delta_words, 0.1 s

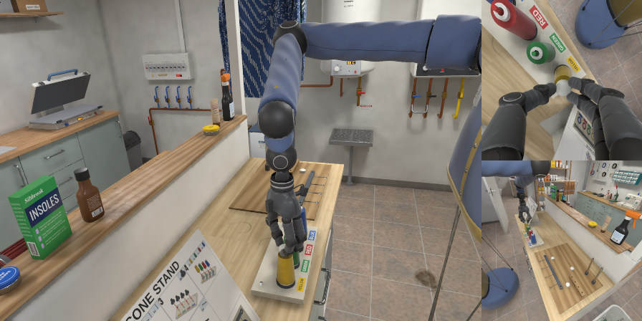R 77 584 760, 0 100 0, 49 0 -87, 18, tips 0 -21 177, 15 20 178, -15 20 178. Base. Camera 1600, -3 39 92, 100 7 0

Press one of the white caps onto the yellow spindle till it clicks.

R up 3 tipaway 0 close 15t500513496i500492498m500489497 B500500500
